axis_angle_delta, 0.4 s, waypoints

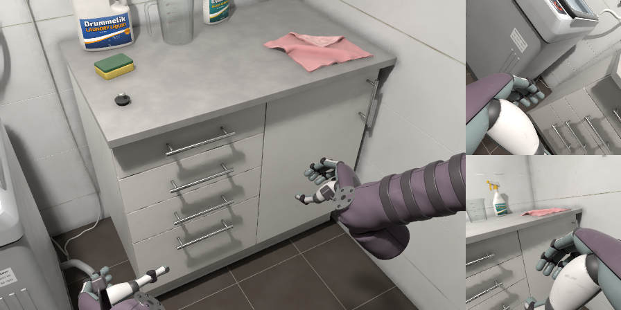R 616 -240 224, 74 24 -63, 52 -80 30, 42, tips 15 12 140, 21 69 141, 4 69 141, -13 70 136, -27 71 121. L 583 168 212, 59 -73 -36, -60 -69 41, 114, tips 15 24 137, 21 -109 141, 4 -109 141, -13 -110 136, -28 -111 118. Camera 94 232 886, 67 -37 -65, -47 -88 1

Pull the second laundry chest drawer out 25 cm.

right position: 8.8 4.6 -5.4; rotation: -0.82 0.10 0.56 20.3; gripper: 2.9; thumb: 0.0 0.9 -0.1; index: 0.0 -1.0 -0.2; middle: 0.0 -0.7 -0.1; ring: 0.0 -0.5 0.0; little: 0.0 -0.2 0.0
left position: 0.0 0.0 0.0; rotation: -0.17 -0.72 -0.67 0.1
